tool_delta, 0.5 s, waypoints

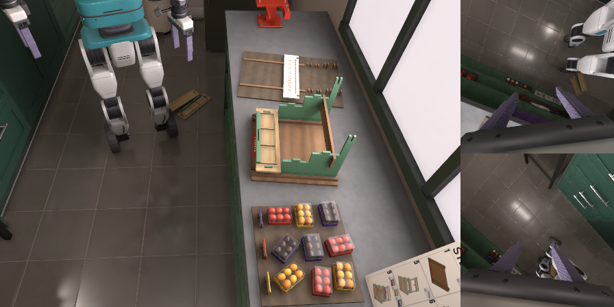R -691 745 1038, 0 100 0, -64 0 77, 76. L -171 865 1218, 0 100 0, -58 0 82, 100. Base. Camera 1816, 3 79 61, 100 -4 0

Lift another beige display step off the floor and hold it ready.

R500499500500500500500 L500499501500500500500 B487500512
